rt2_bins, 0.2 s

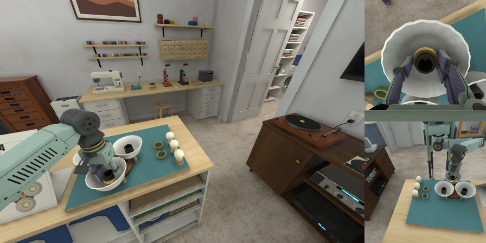R 611 139 98, 0 0 -100, 39 92 0, 49. Base. Camera 240 -31 529, 79 -29 -54, -34 -94 0

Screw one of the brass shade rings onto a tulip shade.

0 128 128 128 128 128 129 118 128 128 128
